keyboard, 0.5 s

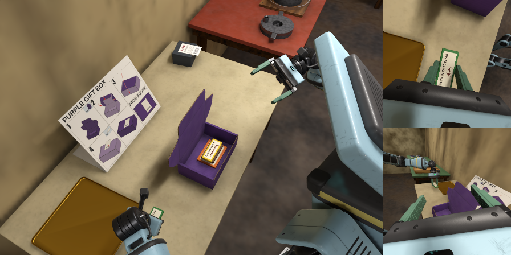R 245 707 708, -84 14 -53, -54 -37 76, 110. L -131 976 350, 17 91 38, 92 0 -40, 39. Base. Camera 1107, 0 80 60, 100 0 0

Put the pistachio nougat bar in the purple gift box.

L> x5 B -13 -70 4.5
